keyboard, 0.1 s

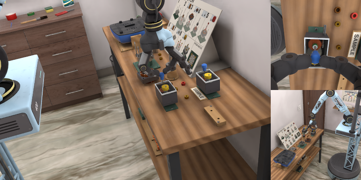R 16 495 918, 2 100 0, 97 -2 24, 12, tips 0 -19 158, 30 95 177, 0 16 160, -30 95 176. Camera 615, -8 51 86, 99 16 0

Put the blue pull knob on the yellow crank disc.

> f2 x12
